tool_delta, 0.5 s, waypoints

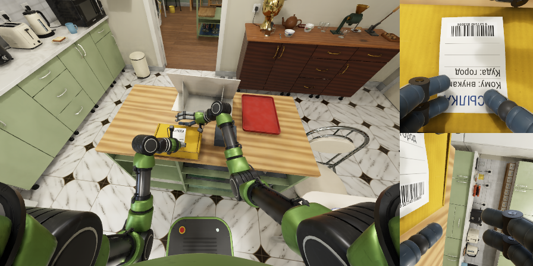R -109 600 511, -99 16 2, -16 -96 -21, 38, tips 0 -32 146, 12 23 146, -12 23 146. L -128 647 402, 1 80 60, 99 9 -13, 32, tips 0 25 146, 12 -24 146, -12 -24 147. Base. Head 0 54. Camera 745, 0 81 58, 100 0 0

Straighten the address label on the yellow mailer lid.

R479535417500499500493t500508500i500500500m500501500 L497500504499499499501t500500500i500500500m500498501 B500500500
